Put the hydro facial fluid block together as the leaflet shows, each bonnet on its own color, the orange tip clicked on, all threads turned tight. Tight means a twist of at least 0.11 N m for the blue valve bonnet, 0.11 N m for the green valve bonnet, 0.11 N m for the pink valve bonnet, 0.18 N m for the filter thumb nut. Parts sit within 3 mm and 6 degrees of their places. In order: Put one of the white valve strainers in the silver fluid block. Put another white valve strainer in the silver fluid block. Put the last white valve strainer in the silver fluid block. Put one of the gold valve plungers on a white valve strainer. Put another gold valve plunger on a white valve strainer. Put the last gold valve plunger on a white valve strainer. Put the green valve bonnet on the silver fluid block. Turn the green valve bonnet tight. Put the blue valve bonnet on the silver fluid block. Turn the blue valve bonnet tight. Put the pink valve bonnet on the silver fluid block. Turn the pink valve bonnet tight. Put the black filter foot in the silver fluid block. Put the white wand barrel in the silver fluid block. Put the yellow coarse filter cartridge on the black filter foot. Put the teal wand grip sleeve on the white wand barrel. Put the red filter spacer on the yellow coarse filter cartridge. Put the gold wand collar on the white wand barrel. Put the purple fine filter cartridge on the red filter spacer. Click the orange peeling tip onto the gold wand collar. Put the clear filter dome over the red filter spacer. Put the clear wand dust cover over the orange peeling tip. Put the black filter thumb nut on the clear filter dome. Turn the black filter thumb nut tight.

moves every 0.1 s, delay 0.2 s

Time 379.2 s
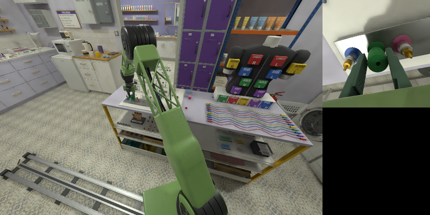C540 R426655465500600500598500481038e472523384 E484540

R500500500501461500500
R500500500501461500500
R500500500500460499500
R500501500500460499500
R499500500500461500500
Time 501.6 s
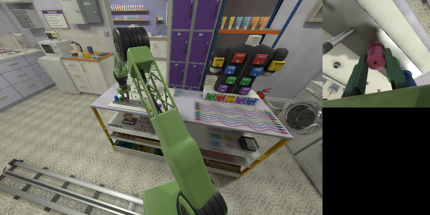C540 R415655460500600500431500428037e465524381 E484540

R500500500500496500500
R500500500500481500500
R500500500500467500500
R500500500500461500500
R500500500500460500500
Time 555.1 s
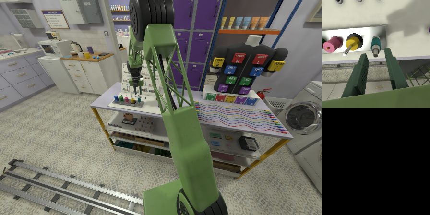C540 R447633453500600500600500495033e488503368 E484540

R540508497500501500500
R548513496500502500500
R552515495
R552516495500501500500
R552516495500502500500
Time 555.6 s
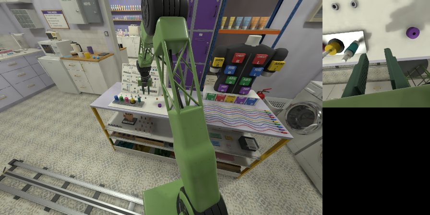C540 R467634451500600500600500493033e498499366 E484540

R552515495
R552515496499501499500
R552515496500502499500
R552516496
R552515495500501500500
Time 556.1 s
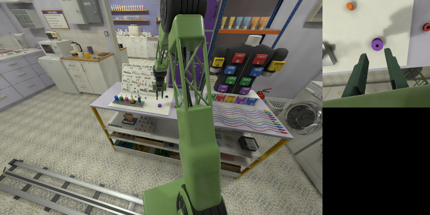C540 R496643448500600500600500490033e512497368 E484540

R551515495499502500500
R549516496500502499500
R540518496
R529521497500501499500
R516520499
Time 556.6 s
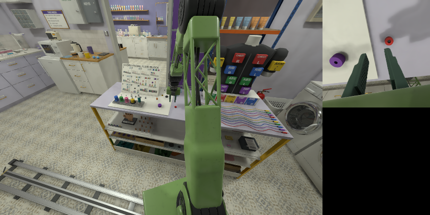C540 R524652446500600500599500487033e527498372 E484540

R506515500
R501508500500500500500
hold
hold
hold
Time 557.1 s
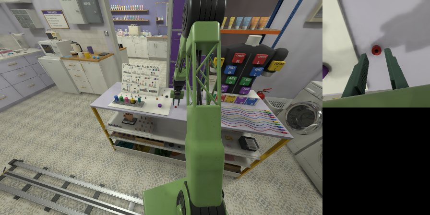C540 R530660445500600500599500486033e532502377 E484540

hold
R500507500
R500513500
R500516501
R500514500
R500509500
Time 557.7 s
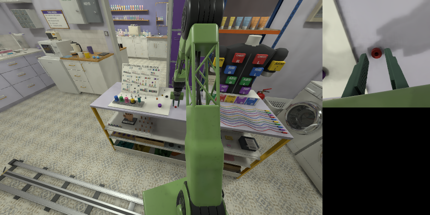C540 R530663445500600500599500486033e532504379 E484540

hold
hold
R500500500500500500485
hold
hold
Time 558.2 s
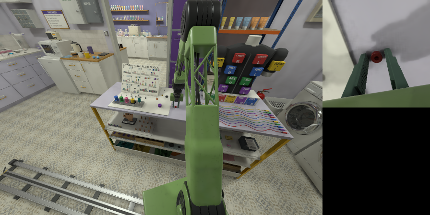C540 R530666445500600500599500486033e532506382 E484540

hold
R500496500
R500490500
R501479499
R501466500
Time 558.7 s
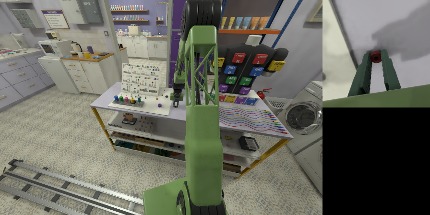C540 R530665445500600500599500486020e532505381 E484540

R500454500
R499449500
R498450500
R495453501
R485464501
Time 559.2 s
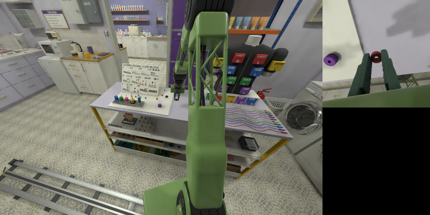C540 R530643445500600500599500486020e532496368 E484540

R472478503
R460491505500501500500
R452497506500502500500
R447500505
R445501506500501500500
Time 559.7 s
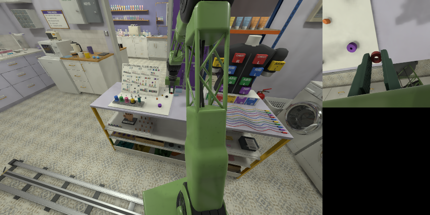C540 R516629447500600500599500485020e527490359 E484540

R446500506
R446500506500502501500
R446500506
R446501506
R447500506500501500500
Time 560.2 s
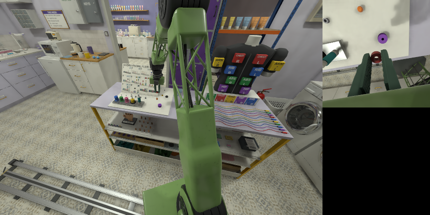C540 R485629450500600500598500482020e511493362 E484540

R447500506500502500500
R446500506500502501500
R446500506
R447501506500501500500
R447500506
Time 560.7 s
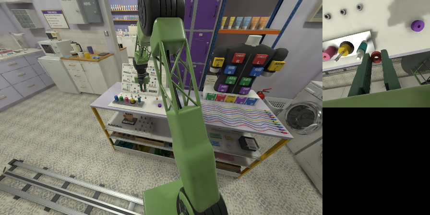C540 R455629454500600500598500480020e495499365 E484540

R454503505500501501500
R465509504
R478514502
R490515501
R497511500
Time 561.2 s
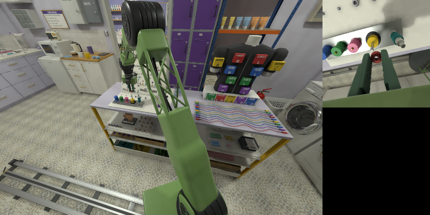C540 R431631456500600500598500478020e481507370 E484540

R500505500
R500501500501501500500
hold
R500500500500500500500
R500502500
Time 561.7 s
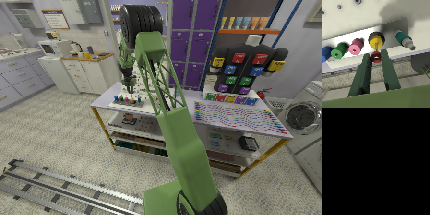C540 R430635456500600500597500477020e478510371 E484540

R500504501
R500505500
R500504500
R500503500
hold
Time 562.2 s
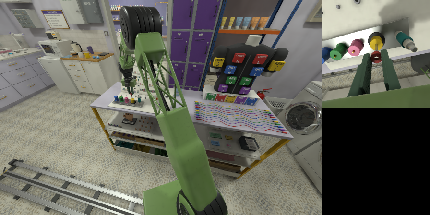C540 R430637456500600500597500478020e478510372 E484540

R501501501
hold
hold
R499501500
hold
R500502500
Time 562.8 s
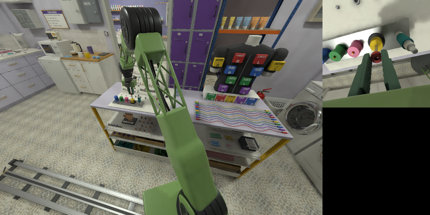C540 R430638457500600500597500478020e478511372 E484540

R500502499
hold
R500500500
hold
hold
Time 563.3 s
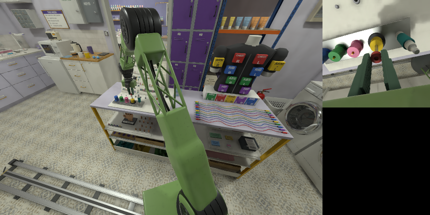C540 R430639457500600500597500478020e478511373 E484540

R500506500
R500514500
R500522500
R500526500
R500522500
R500513500500500500510
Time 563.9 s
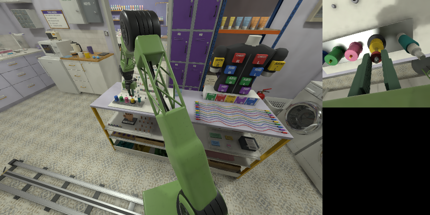C540 R430644457500600500597500478020e476513375 E484540

R500505499
R500502500
hold
R500499500
R500494500
